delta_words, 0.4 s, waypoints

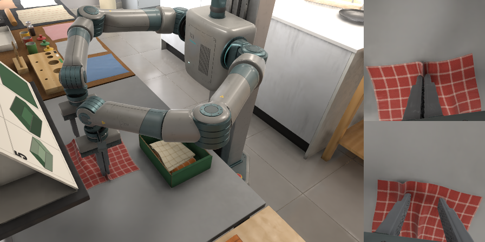R -327 737 783, 1 100 0, 85 -1 53, 56. L -232 755 634, 0 100 0, -84 0 -53, 2. Base. Camera 1549, 3 64 77, 100 -4 0

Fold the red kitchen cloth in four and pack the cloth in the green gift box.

R up 13 L down 2 tipaway 0 close 2 B500500500
